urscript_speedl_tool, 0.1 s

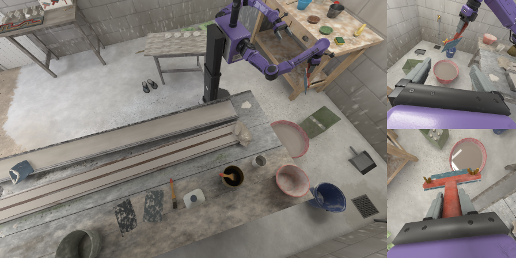R 871 921 938, 23 97 -3, -21 2 -98, 37. L 746 877 1285, 42 34 -84, -89 1 -45, 94. Base. Camera 2030, -5 90 43, 100 5 0

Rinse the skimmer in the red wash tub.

speedl(in_tool([0.000, 0.000, 0.000, 0.00, 0.00, 0.00]), a=5) # right
rq_move(254) # right
speedl(in_tool([0.000, 0.000, 0.000, 0.00, 0.00, 0.00]), a=5) # left
rq_move(0) # left
set_base([0.104, -0.001, -0.11])
